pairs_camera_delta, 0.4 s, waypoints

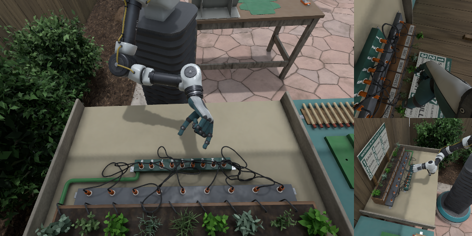R 55 70 623, -45 89 -1, 81 41 -41, 57, tips 15 -2 124, 15 96 125, 6 44 75, -10 40 66, -21 39 60. Base. Camera 758, -4 -56 -83

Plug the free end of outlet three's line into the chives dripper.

position x=-12 y=-97 z=+18 rotation rx=+0.0 ry=-0.1 rz=+0.2 grip=+1 thumb thumb_x=+0 thumb_y=+0 thumb_z=+0 index index_x=+0 index_y=+0 index_z=+0 middle middle_x=+0 middle_y=+0 middle_z=+0 ring ring_x=+0 ring_y=+0 ring_z=+0 little little_x=+0 little_y=+0 little_z=+0 | base forward=+0 left=+0 turn_left=+0.0
